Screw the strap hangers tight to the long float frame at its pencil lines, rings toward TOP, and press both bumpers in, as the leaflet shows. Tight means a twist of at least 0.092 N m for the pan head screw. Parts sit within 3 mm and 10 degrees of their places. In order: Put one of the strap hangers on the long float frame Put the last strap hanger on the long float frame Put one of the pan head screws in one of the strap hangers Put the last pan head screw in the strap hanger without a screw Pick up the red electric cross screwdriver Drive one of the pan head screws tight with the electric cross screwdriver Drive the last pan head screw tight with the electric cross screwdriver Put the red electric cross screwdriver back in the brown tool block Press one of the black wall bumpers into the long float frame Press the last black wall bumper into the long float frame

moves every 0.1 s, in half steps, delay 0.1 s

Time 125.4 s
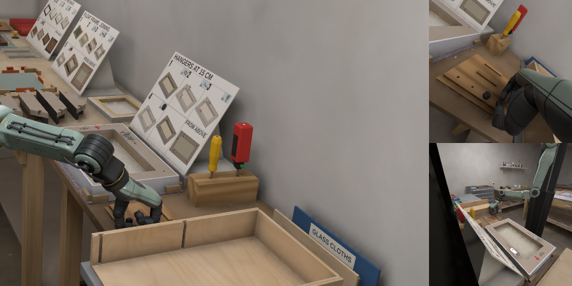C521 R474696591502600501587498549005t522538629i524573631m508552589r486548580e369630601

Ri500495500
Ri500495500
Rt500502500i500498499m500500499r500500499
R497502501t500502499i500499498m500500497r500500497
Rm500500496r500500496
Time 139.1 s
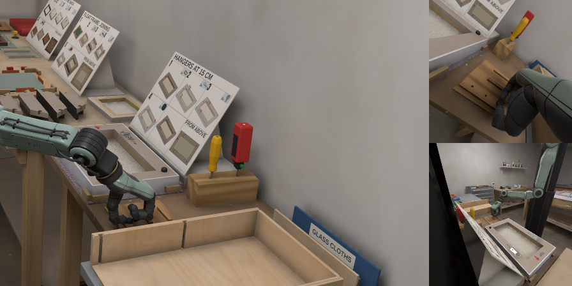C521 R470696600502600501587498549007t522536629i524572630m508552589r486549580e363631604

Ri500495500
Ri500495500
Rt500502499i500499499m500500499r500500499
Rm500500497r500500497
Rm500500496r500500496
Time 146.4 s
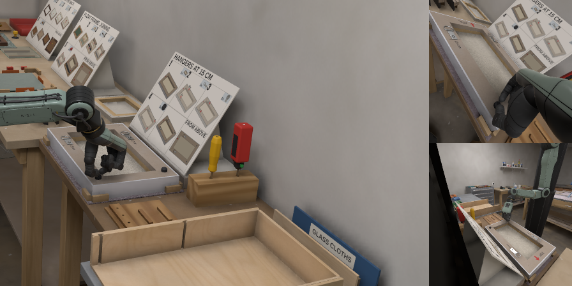C521 R443686643497600495557506582001t522539628i525566630m508552582r486550573e347630603

R500484500t500501501i500500501m499500507r500499507
R500488500t500504501i500497501
Rt500505500i500497500r500499505
Rt500506500
Rt500505500
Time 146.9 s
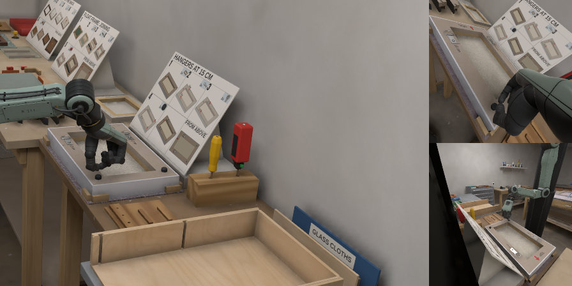C521 R443682642497600495557506582000t522544629i525563631m508552589r486548580e347630603

Rt500504500
Rt500501500
Rt500501499i500497499m500500499r500500498
Rm500500497r500500497
R500496500r500500497
R500484500t500501499i500500499r500500499
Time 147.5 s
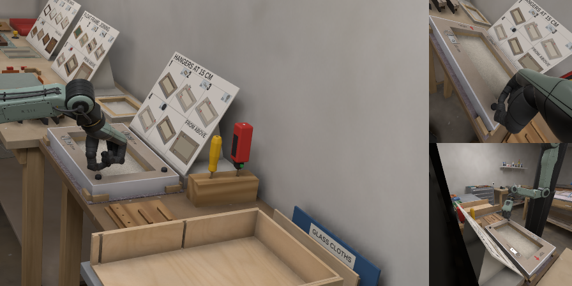C521 R443682642497600495557506582000t522547629i525562631m508552588r486548578e347630603

R501468498t500501500i500502500m500500502r500500501
R499450495500500496500t500497500i499507500m500500503r500500503
R496436486502500492500t500499500i499503500
R492424477503500486500t500497500i499505500
R492418470504500481500t500499500i500502500
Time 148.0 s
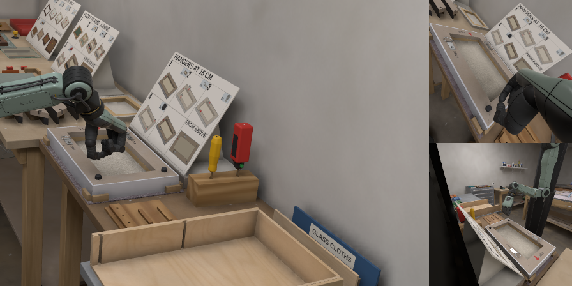C521 R443669640502600497558502582000t522545629i525567631m508552589r486548580e344630604

R489416466505500480500t500496500i499505500
R491418467505498480500t500499500i500501500
R494430471505498482500t500496500i499504500
R495442476503500486500t500498500i500501500
R496458484503500490500t500495500i499504500
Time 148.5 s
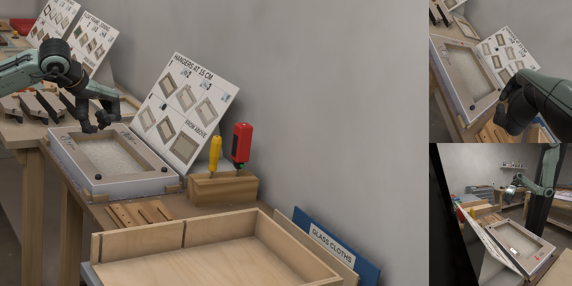C521 R442649633519598502556488582001t522542629i524571631m508552589r486548580e339629606

R497474489501500494500t500493501i499506500
R499486495t501490502i499509500
R499494497t501489502i499511500
R501500498500500500500t500489501i499511500
R500500500t498490503i498511504
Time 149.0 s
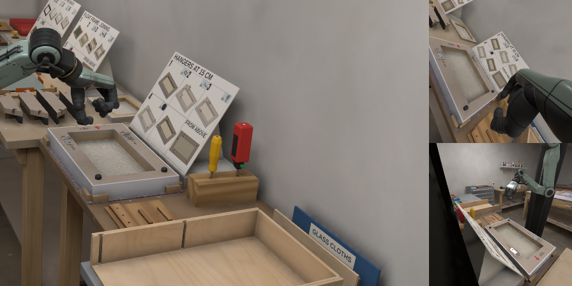C521 R441642630524597503555483582018t522530630i523582631m508552589r486548580e338629607

Rt497490508i498508508
Rt497490513i498510514
Rt499492513i499508514
Rt502495509
Ri500502504
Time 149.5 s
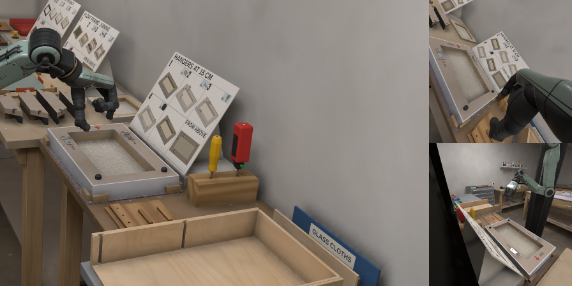C521 R441642630524597503555483582044t519514644i520600646m508552589r486548580e338629607

hold
Rt500499500
Rt499498500
Rt498499501
hold
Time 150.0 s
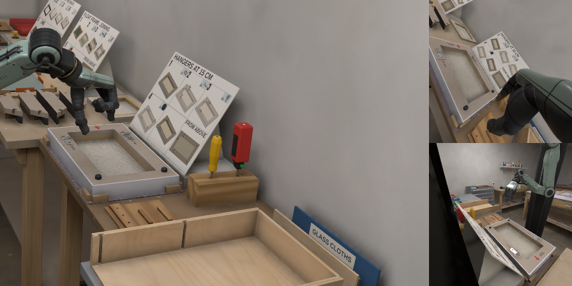C521 R441642630524597503555483582047t521511648i520602650m508552589r486548580e338629607

Rt499500500
hold
hold
hold
hold
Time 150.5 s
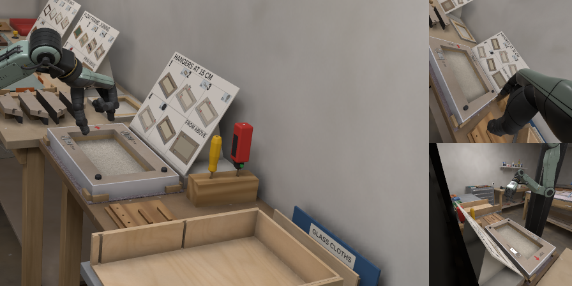C521 R441642630524597503555483582048t519510649i520602650m508552589r486548580e338629607

hold
hold
hold
hold
hold
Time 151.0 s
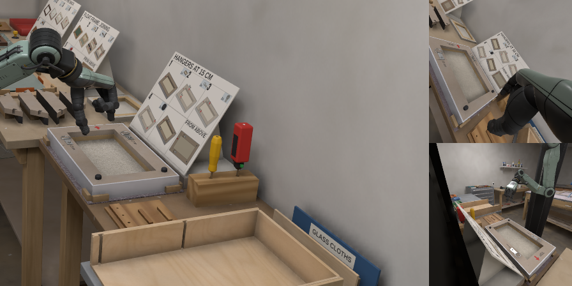C521 R441642630524597503555483582048t519510649i520602650m508552589r486548580e338629607

done
